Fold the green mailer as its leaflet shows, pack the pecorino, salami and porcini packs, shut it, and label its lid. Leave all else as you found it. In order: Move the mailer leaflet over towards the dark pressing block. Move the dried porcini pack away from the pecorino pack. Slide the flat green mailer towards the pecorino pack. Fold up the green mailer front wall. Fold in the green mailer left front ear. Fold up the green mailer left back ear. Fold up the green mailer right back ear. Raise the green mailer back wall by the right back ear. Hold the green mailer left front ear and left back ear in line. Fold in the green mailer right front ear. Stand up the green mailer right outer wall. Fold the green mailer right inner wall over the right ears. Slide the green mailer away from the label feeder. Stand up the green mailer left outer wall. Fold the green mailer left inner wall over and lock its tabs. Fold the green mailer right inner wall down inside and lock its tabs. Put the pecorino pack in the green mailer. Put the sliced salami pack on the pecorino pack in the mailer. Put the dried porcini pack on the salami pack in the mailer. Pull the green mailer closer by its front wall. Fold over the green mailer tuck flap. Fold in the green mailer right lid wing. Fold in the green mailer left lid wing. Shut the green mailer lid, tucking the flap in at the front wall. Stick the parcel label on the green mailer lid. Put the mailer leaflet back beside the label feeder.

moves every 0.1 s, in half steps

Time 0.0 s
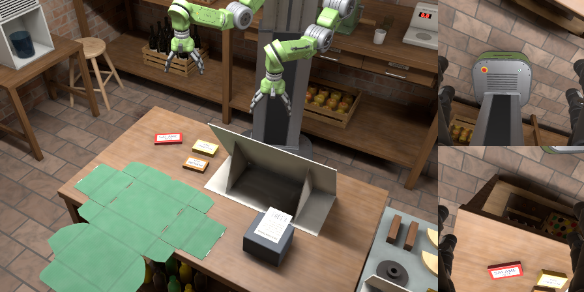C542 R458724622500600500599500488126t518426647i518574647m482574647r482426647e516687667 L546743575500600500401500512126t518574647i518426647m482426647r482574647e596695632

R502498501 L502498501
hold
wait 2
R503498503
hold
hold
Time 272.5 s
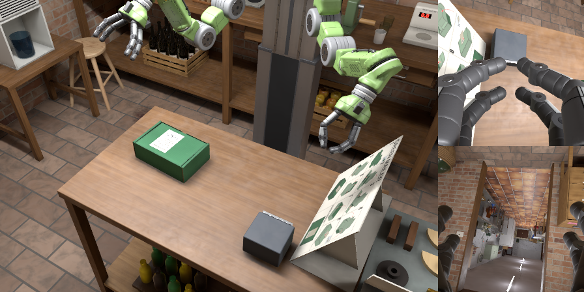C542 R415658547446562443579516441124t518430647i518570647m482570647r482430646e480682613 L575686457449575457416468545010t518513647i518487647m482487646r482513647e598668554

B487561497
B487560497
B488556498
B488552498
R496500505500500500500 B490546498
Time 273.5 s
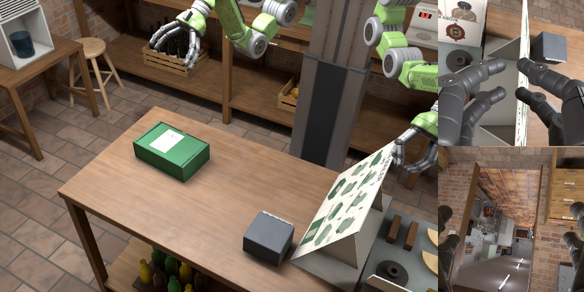C542 R459657532445562444578516440124t518430647i518570647m482570647r482430646e525682598 L618686440448575458417468546010t518513647i518487647m482487646r482513647e642668538

hold
hold
hold
hold
hold
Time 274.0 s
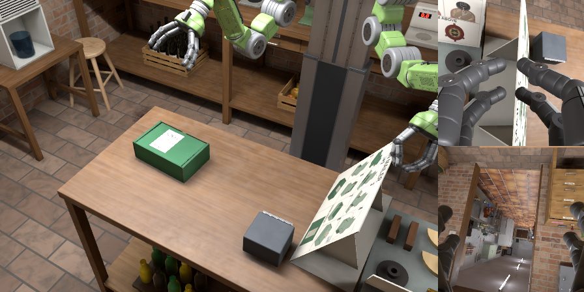C542 R458658533445562444578516440124t518430647i518570647m482570647r482430646e525682598 L616686440448575458417469546010t518513647i518487647m482487646r482513647e642668538

hold
hold
hold
hold
L486518508500502500500t500503500i500497500m500497500r500503500
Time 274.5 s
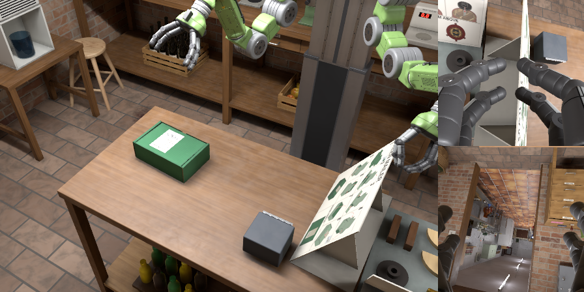C542 R459657533445562444578516440124t518430647i518570647m482570647r482430646e525682598 L617686440448575458417468546010t518513647i518487647m482487646r482513647e642668538

L474540511t500508500i500492500m500491500r500508500
L469550514498504499500t500510500i500489500m500489500r500511500
L469550514498504499500t500508500
L471550514r500505500
L472550517501502498500i500498500
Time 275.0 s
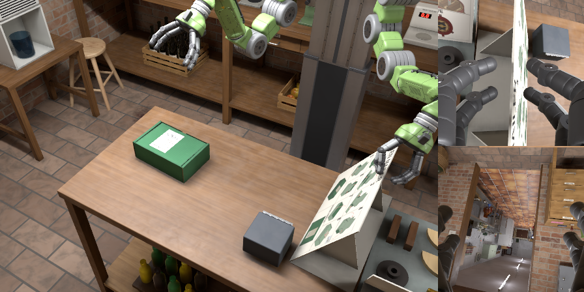C542 R459657533445562444578516440124t518430647i518570647m482570647r482430646e525682598 L609699443447575459418469549031t518524647i518477647m482477647r482523647e639674542

L475544516
L479540515
L490524509
hold
hold
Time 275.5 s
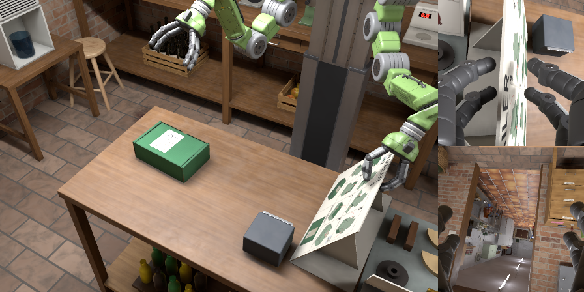C542 R459657533445562444578516440124t518430647i518570647m482570647r482430646e525682598 L605707445448575460418469549032t518524647i518476647m482476647r482524647e638677546

L501498503
hold
hold
hold
L501496503
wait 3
Lt500495500i500505500m500505500r500495500
hold
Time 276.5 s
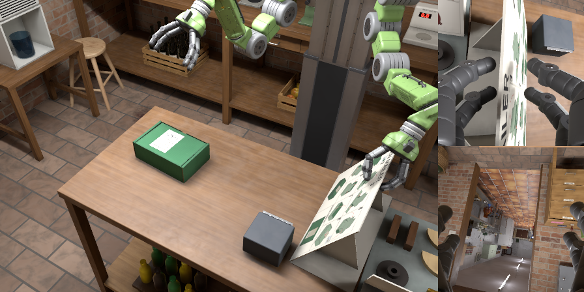C542 R459657533445562444578516440124t518430647i518570647m482570647r482430646e525682598 L605707445448575460418469549031t518523647i518477647m482476647r482523647e638677546

Lt500495500i500505500m500505500r500495500
Lt500495500i500505500m500505500r500495500
Lt500495500i500505500m500505500r500495500
Lt500495500i500505500m500505500r500495500
Lt500495500i500505500m500505500r500495500
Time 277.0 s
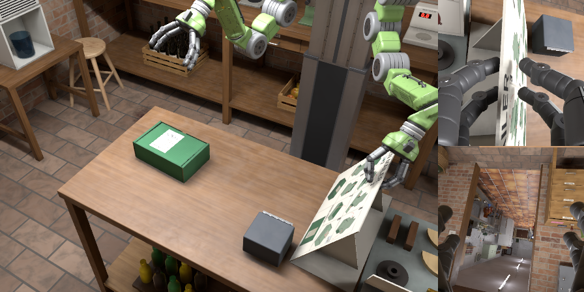C542 R459657533445562444578516440124t518430647i518570647m482570647r482430646e525682598 L605707445448575460418469549014t518515647i518484647m482484647r482516647e638677546

Lt500495500i500505500m500505500r500495500
Lt500495500i500505500m500505500r500495500
Lt500495500i500500499m500505500r500494500
Lt500495500i500499500m500505500r500494500
Lt500495500m500505500r500494500
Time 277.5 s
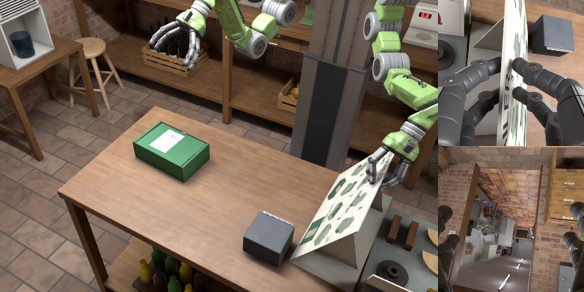C542 R459657533445562444578516440124t518430647i518570647m482570647r482430646e525682598 L605707445448575460418469549005t518508647i518487647m482490647r482509647e638677546

L493494508496500499500t500499500i500501500m500503500r500498499
L478486517494500493500t500497498i500508497m500507497r500493496
L467480524494500489500t500492495i500516493m500515492r500486492
L462476526494500489500t500487493i500523489m500522488r500478488
L462478526493500491500t500487493i500522489m500522487r500477487
